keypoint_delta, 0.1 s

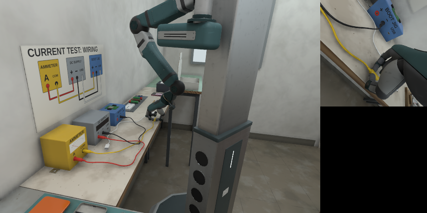R -12 416 946, 5 97 22, -98 0 22, 0, tips 18 34 106, 19 56 107, 7 43 68. Base. Camera 412, 1 33 94, 100 -4 0

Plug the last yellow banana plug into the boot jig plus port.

R500498497496500501505500498t500504498i500495498m500500497
